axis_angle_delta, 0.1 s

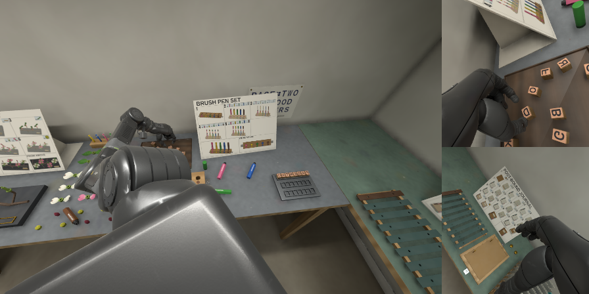R 442 -411 481, 0 0 -100, 100 0 0, 96, tips 15 -12 123, 21 106 124, 4 106 125, -13 107 122, -28 104 102. L 113 696 57, 0 0 -100, -99 11 0, 15, tips 15 -26 124, 15 -68 125, 6 -43 74, -10 -40 66, -21 -39 60. Base. Head 57 48. Camera 32 66 670, 37 55 -75, 83 -55 0

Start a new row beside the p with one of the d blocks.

right position: 0.0 0.0 0.0
left position: -0.1 -0.1 -0.9; rotation: -0.11 -0.14 0.98 0.3; thumb: 0.0 0.0 0.0; index: 0.0 0.0 0.0; middle: 0.0 -0.1 0.0; ring: 0.0 0.0 0.0; little: 0.0 0.0 0.0
base: 0.0 0.0 0.0
